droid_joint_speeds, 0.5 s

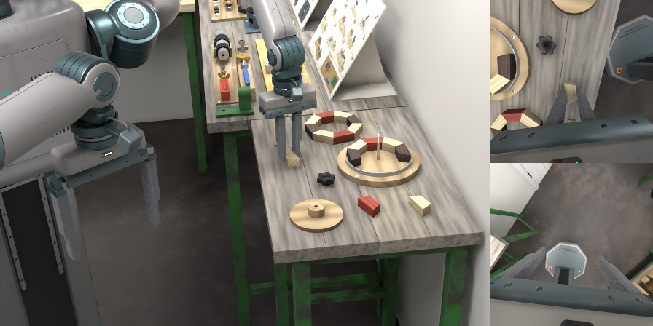R joints 96 18 -79 120 -79 98 -77, 442 -8 1080, 0 0 -100, 0 -100 0, 128. L joints 53 125 -108 129 73 -38 -7, 96 611 834, 0 -1 -100, -25 -97 1, 25. Torso joints 722. Base. Camera 1359 -376 1760, -71 48 -51, 59 81 -6

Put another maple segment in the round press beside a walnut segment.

[0.00, -0.01, 0.00, -0.01, 0.00, 0.00, 0.00, 0.00, -0.13, -0.12, 0.62, -0.27, 0.56, -0.35, -1.12, 1.00, -0.001, 0.000, 0.000, 0.000]
